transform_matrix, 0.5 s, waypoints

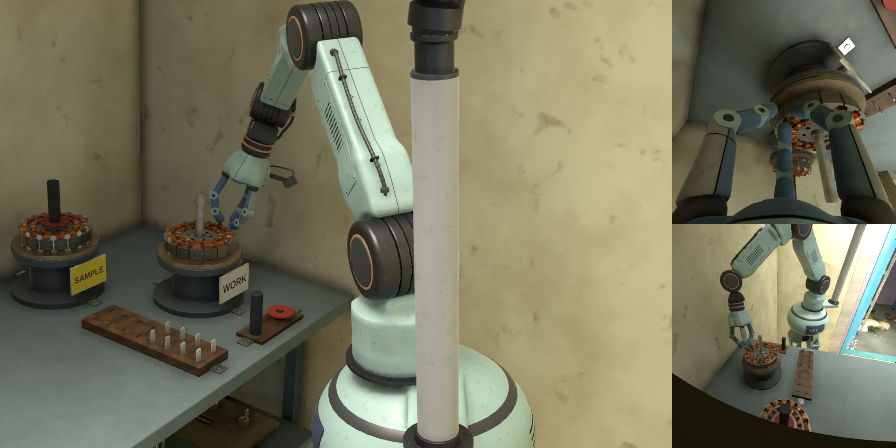R 313 -478 152, 29 6 -96, 31 94 15, 20, tips 0 -17 147, 15 9 146, -15 10 147. Base. Camera 6 1157 806, 5 -93 -37, -99 -8 7
matrix: -0.907 0.308 0.287 0.313 0.338 0.940 0.057 -0.478 -0.252 0.149 -0.956 0.152; gripper: 0.020; thumb: 0.000 -0.017 0.147; index: 0.015 0.009 0.146; middle: -0.015 0.010 0.147
base: 0.000 0.000 0.000

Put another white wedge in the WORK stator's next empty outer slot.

matrix: -0.749 0.624 0.226 0.294 0.633 0.773 -0.037 -0.455 -0.198 0.115 -0.974 0.178; gripper: 0.019; middle: -0.016 0.009 0.146
